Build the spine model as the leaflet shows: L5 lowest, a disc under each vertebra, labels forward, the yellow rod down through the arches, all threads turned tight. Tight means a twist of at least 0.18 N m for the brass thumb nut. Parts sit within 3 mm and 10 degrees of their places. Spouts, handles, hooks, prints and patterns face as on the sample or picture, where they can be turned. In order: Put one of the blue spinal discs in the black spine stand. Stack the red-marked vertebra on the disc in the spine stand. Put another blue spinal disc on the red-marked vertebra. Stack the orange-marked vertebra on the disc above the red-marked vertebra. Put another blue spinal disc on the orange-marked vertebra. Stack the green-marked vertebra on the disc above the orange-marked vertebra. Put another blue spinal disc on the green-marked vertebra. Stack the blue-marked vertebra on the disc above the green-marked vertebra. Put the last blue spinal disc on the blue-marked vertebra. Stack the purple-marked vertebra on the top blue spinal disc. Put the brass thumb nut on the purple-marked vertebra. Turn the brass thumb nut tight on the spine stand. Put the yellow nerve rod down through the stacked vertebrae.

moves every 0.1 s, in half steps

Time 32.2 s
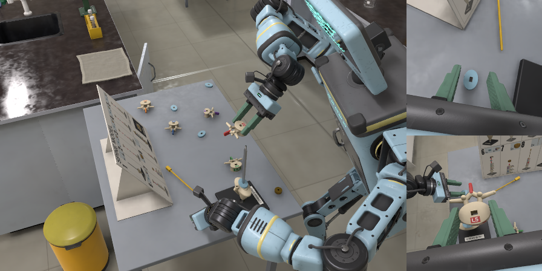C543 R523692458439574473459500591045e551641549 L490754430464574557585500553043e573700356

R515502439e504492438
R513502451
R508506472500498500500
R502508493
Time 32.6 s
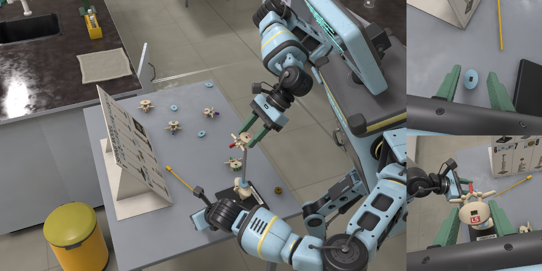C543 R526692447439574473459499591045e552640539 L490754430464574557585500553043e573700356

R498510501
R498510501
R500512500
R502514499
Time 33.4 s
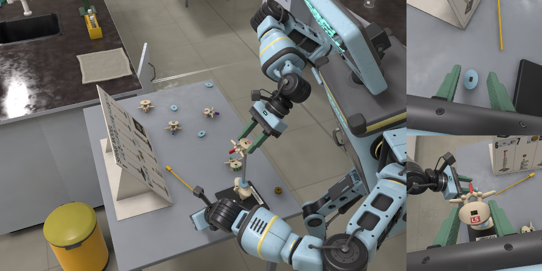C543 R526698447439574472458500591045e550643538 L490754430464574557585500553043e573700356

R500530500
R500538500
R500546500e491516492
R500556500e491516489
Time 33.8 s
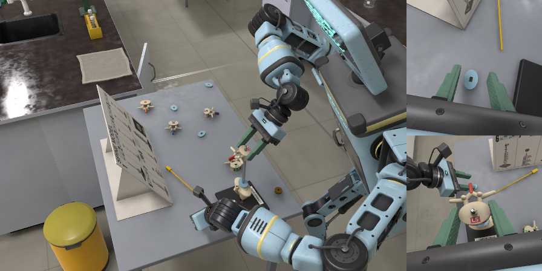C543 R526707447439574472458500591045e548646537 L490754430464574557585500553043e573700356

R500564500
R500572500
R498572501
R498564501
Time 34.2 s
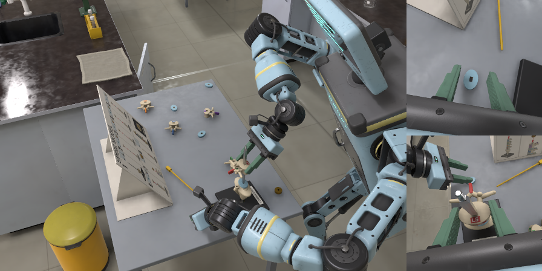C543 R526722447439574472458500591045e545653533 L490754430464574557585500553043e573700357

R499554498
R499546498
R498534501
R498528501
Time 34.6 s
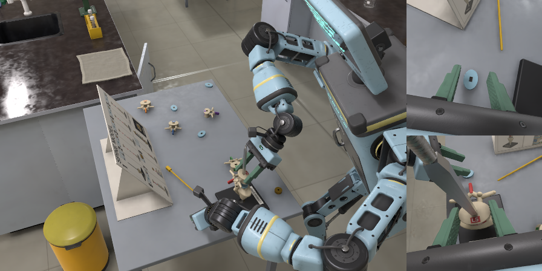C543 R526732447439574472458500591045e543659531 L490754430464574557585500553043e573700357

R500524500
R500522500
R500514500
hold
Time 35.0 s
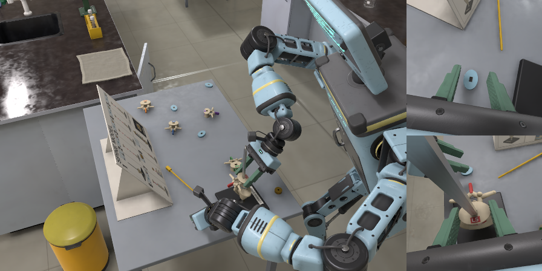C543 R526736447439574472458500591045e542661530 L490754430464574557585500553043e573700357

hold
L498510501
L497520503500502500500
L495524504
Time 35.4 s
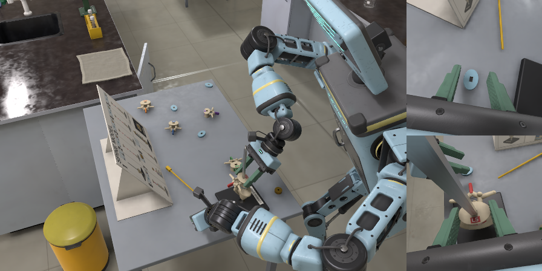C543 R526736447439574472459500591045e542662530 L490756430465574557585500553043e573701357

L495522504
L497512503
L498506501
L500514500
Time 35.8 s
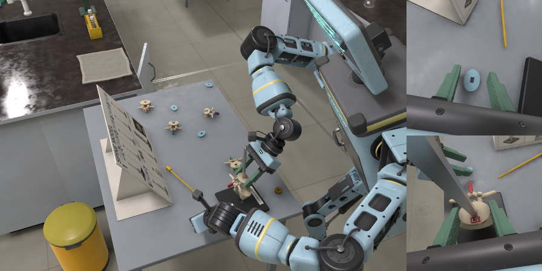C543 R526736447439574472459500591045e542661530 L490759431465574557585500552043e572702358

L500524500e497502503
Re502496496 L499524498e495502504
L497516500e498506504
hold
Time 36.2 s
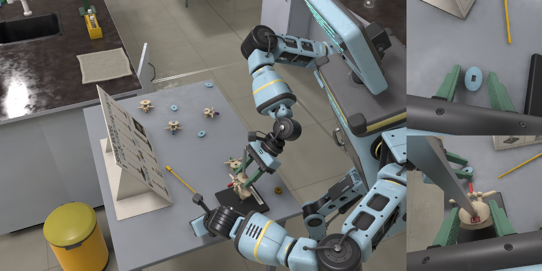C543 R526736447439574472459500591045e542661530 L489764431465574557585500552043e572704359

hold
hold
R500506500500500500511 L499500498500500500460
L499500498500500500460
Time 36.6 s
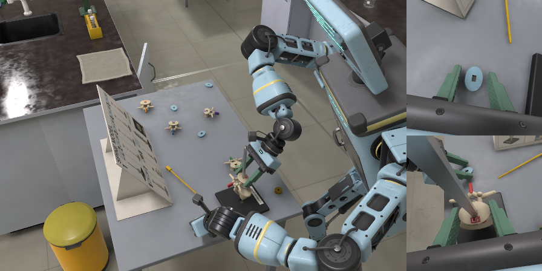C543 R526736447438574472459500591053e542661530 L489764431465574557585500552034e572704359

L500502500500500500460
hold
R501498502 L502498499
R511486506 L502482499
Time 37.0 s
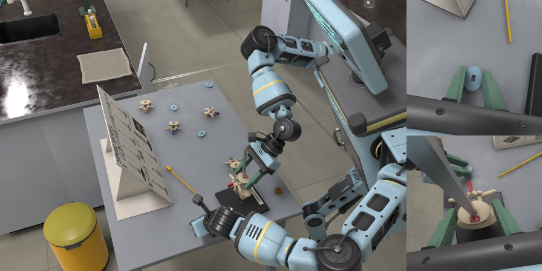C543 R526736447439574472459500591056e542661530 L490764430465574557585500552027e572704359

R523470511 L500462500
R534458515 L503446503498502501500
R537450521502498499500 L510436505500504500500
R520446535502486499500 L518420508500506500500
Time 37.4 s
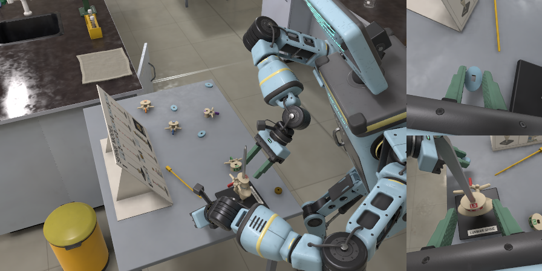C543 R533726451439574471457499590056e544655533 L491751431466574558586501551027e573699357

R501446550500472500500 L526408512500508500500
R486450563499466498500 L533402516499508498500
R478458569499466498500 L536400519499508498500e511452488
R477466571500466500500 L538400520500508500500e511452491
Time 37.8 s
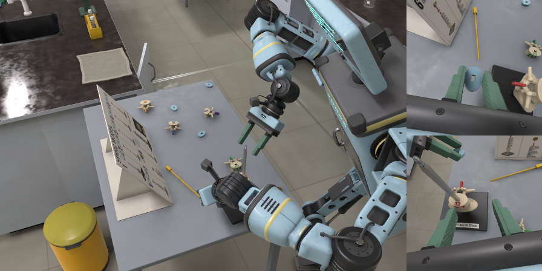C543 R530716465449574457436500577056e547650559 L498729435469575559589501546027e575690354

R479472574502466499500 L540402521502508499500e509456495
R485478577502468499500 L538402522502508499500
R490492580500468500500 L537404524500508500500
R507508571500468500500 L534410524
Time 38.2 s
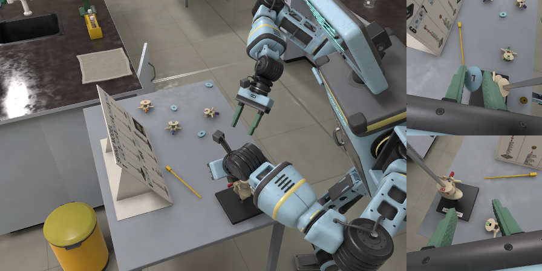C543 R527712482461574445419500559056e556654585 L506708439472574561591501541027e577681353

R520520557500470500500 L530416522
R528524523500474500500 L526430517
R529522491503480500500 L519448513
R520514483503488500500 L511470506
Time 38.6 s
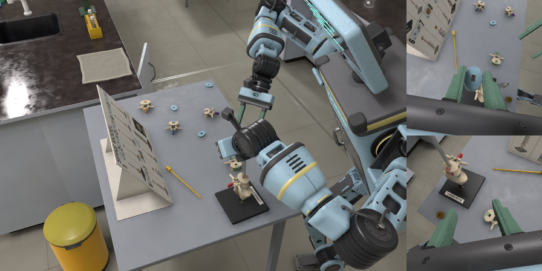C543 R533717486471574440410500543056e560659594 L512694443472574561591501541027e577674354

hold
hold
hold
hold
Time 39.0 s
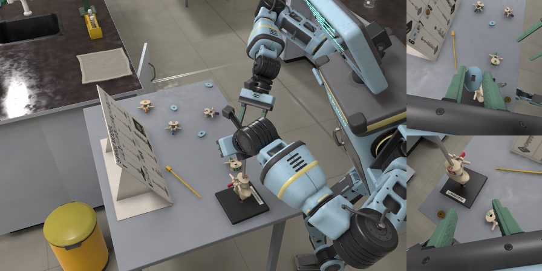C543 R533717486471574440410500543056e560659594 L512693443472574561591501541027e577674354

L516502510
L536502519e512488495
R500500500e502496499 L545502524
Re502494499 L548502524
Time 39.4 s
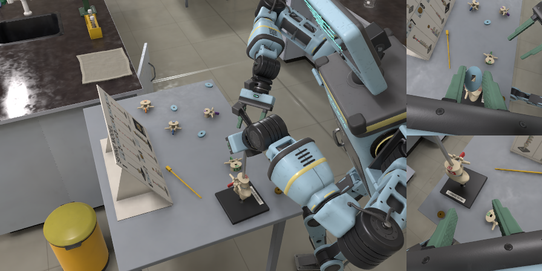C543 R533717486471574440410500543056e560659594 L519694447472574561591501541027e579672353

L544502523
L534504518
L521506511
L507508505
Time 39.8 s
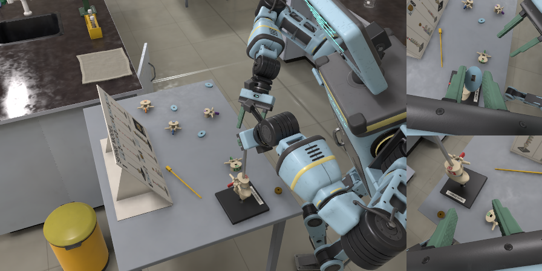C543 R533717486471574440410500543056e560659594 L526695451472574561591501541027e580671353

L500510500
L499510498
L500512500
L500514500
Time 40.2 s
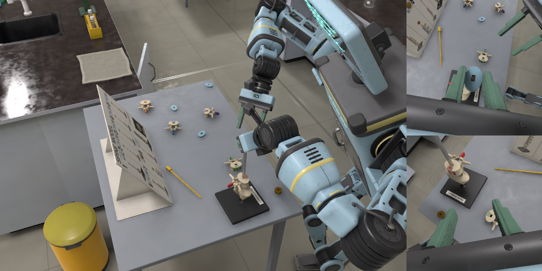C543 R533717486471574440410500543056e560659594 L526697450472574561591501541027e580672352

L500516500
L500518500
L500520500
L500520500
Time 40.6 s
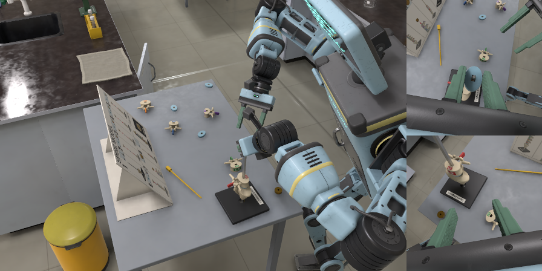C543 R533717485471574440410500543056e560659594 L525701450472574561591501541027e580674352

L500528500
L500540500
L500552500
L500558500
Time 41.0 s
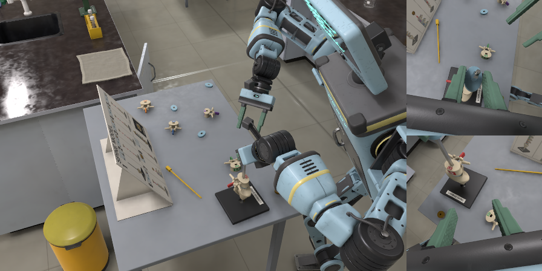C543 R533717486471574440410500543056e560659594 L525711450472574561591501541027e580678351

L500566500
L500570500e500522497
L500562500
L500550500
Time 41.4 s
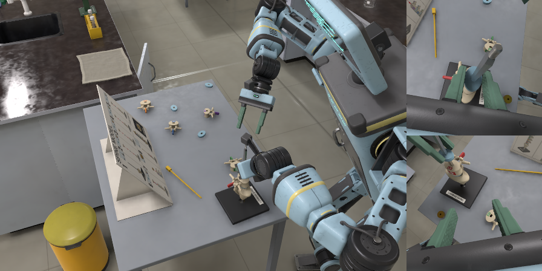C543 R533717486471574440410500543056e560659594 L525725450472574561591501541027e580683350

L500538500
L499528498
L499524498
L500522500
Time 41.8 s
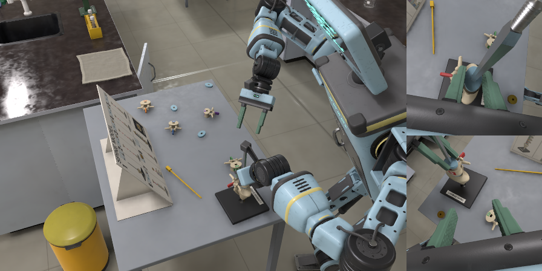C543 R533717486471574440410500543056e560659594 L525731450472574561591501541027e580686350

L500514500
hold
hold
L500506500499500498511
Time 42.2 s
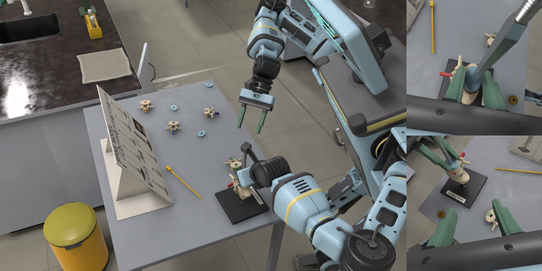C543 R533717486471574440410500543056e560659594 L525732450472574561591501541027e580687350

hold
hold
hold
L502496499
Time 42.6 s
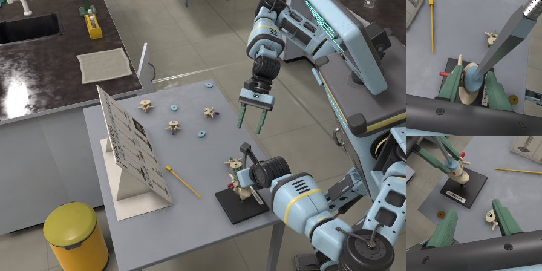C543 R533717486471574440410500543056e560659594 L525732450472574561591501541038e580687350

L507484486
L510468472
L517454459
L519452449
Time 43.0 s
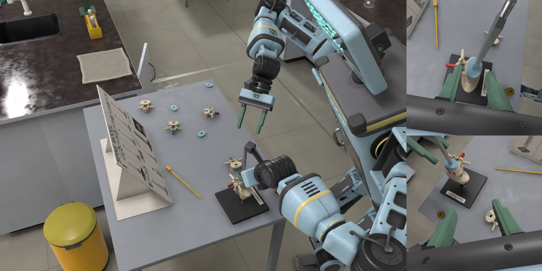C543 R533717486471574440410500543056e560659594 L528725443472574561591501541038e585685347

L516468433
L509490423
L503504428e556506475
L501508443e545498482
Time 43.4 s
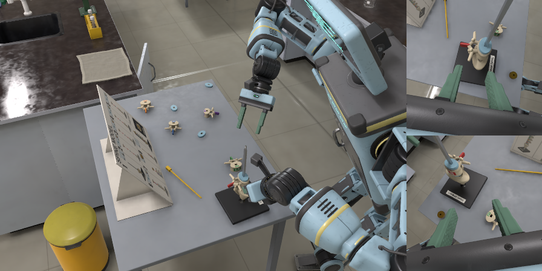C543 R533717485471574440410500543056e560659594 L530723428472574561591500541038e599686340

L501506467e525500492
Le504504499
hold
hold
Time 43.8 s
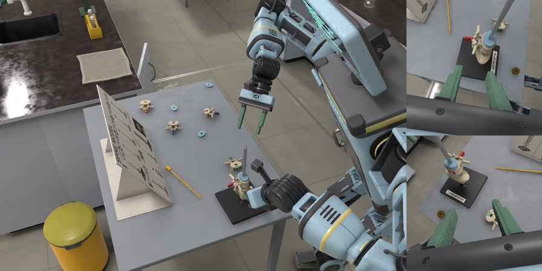C543 R533717486471574440410500543056e560659594 L530723425473574561591500541038e602686339

hold
B500498503
B499493508
B498489513
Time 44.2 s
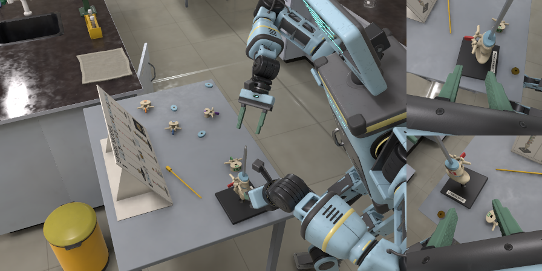C543 R533717485472575440409500542056e559659594 L531723425472574561591500542038e603686340

B497485518
B497480524
B496476528
B496473532
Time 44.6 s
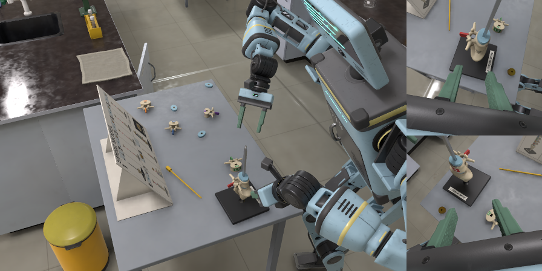C543 R534717487477575438406500535056e552659597 L536723427467574558587500549038e614686346

B496471536
B496468539
B495466542
B495464543
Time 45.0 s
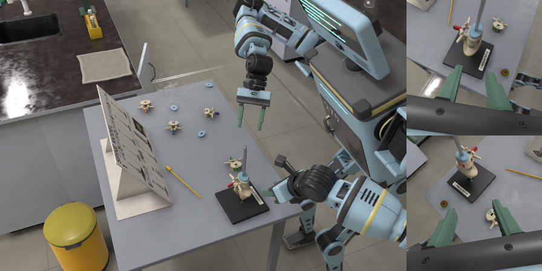C543 R534717488484574435403500523056e539659599 L545723429460574554580500559038e631686358

B495463544
B495463545
B495463546
B495463545
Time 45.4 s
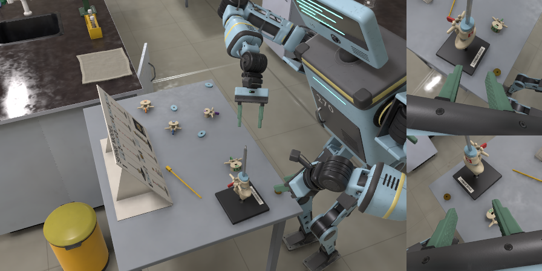C543 R535717490494574434400500509056e525659601 L553723433453574548571500570038e648686375

B495464543
B495466541
B496469538
B496472535
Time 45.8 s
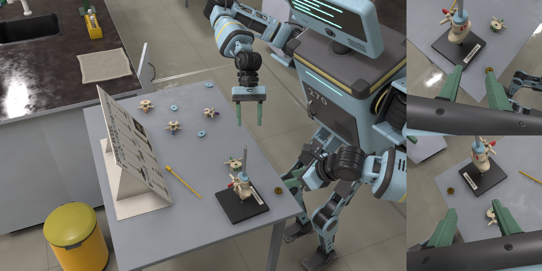C543 R535717493502574433400500497056e511659601 L560723438448574541562501578038e662686392

B496475531
B496478527
B497482522
B498486516
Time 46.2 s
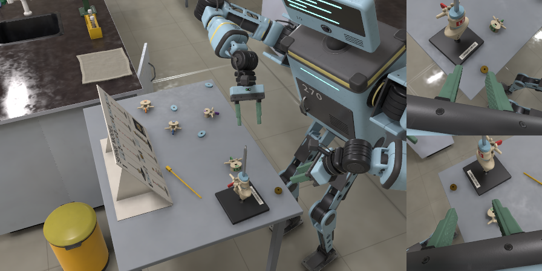C543 R535717494507574433401500489056e502659600 L565723441444574537556501583038e671686404

B499491511
B499495506
hold
hold
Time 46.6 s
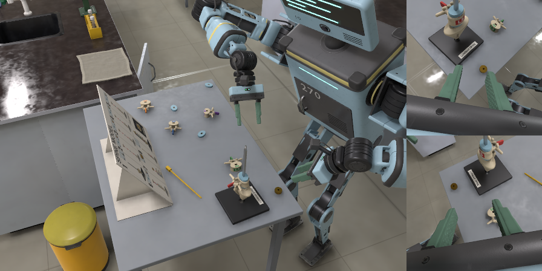C543 R535717494508574434401500488056e500659599 L566723442444574536555500584038e672686408

hold
hold
hold
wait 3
R499498498
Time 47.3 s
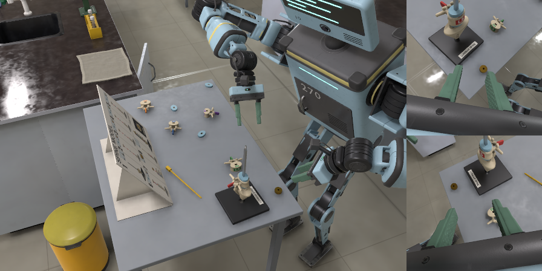C543 R535717494508574434401500488056e500659599 L565723442444574536555500584038e672686408

R496492493494502500500
R494482484489502499500
R493472477483504496500
R488460471478504496500e501502507
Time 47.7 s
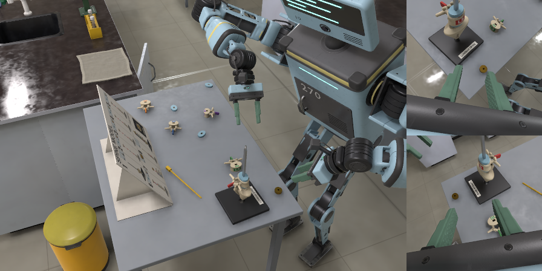C543 R534712490508567427401500490056e500660600 L566723442444574536555500584038e672686408

R487450467475504495500e501498510
R487438464471502494500e501500510
R486428462465502493500e499506511
R485420465461500492500e499508514
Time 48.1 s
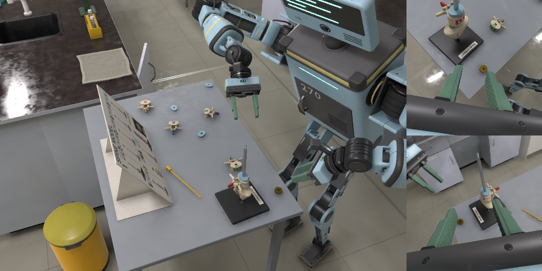C543 R531698482509548413400503491056e500660602 L566723442444574536555500584038e672686408

R488412471460496490500e500506516
R492404478458492492500e500508518
R497402487459488493500e499512517
R500404494462486493500e499512517
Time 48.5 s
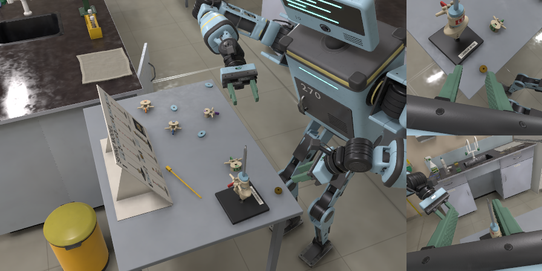C543 R530677478518519403402505483056e500661605 L566723442444574536555500584038e672686408

R504408505465482493500e499512520
R509416516469476498500
R512426526474472501500
R513442533481472503500e500516518
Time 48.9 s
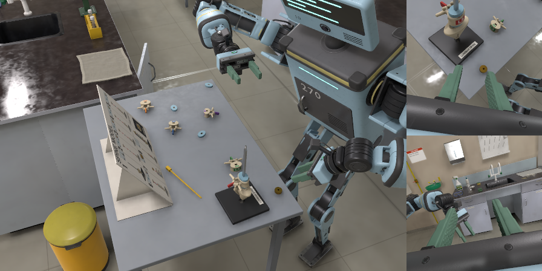C543 R532660482536498407407501464056e500663609 L566723442444574536555500584038e672686408

R512456538488472508500e499520520
R509478540496474511500e502512517
R504492541505476514500e503508519
R497508542513478515500e502512517
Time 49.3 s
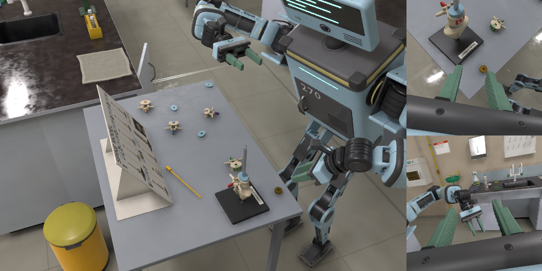C543 R533656491553503415416493447056e501666614 L566723442444574536555500584038e672686408

R486522542520484517500e503510519
R476532542524490519500e504508520
R465540542530496519500e504508520
R455544540533502519500e505506517
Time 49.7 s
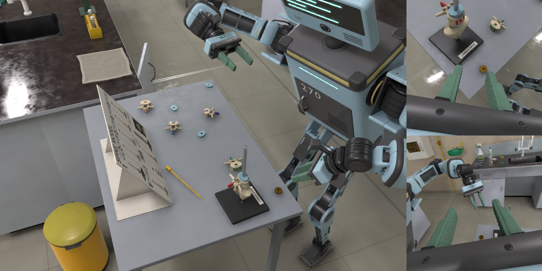C543 R527663500556527422420494441056e502668618 L566723442444574536555500584038e672686408

R446548539534508518500e505508517
R441544539533514516500e505506514
R436542540534518515500e505504514
R436538540533520514500e503506513
